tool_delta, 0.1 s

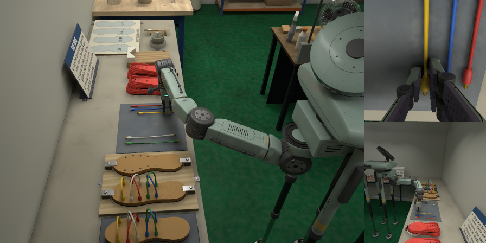R -44 1008 1222, 6 100 0, -9 0 100, 10. Base. Camera 1027, 2 66 75, 100 -3 0

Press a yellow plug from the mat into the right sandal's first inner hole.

R499500491500502500490 B500500500
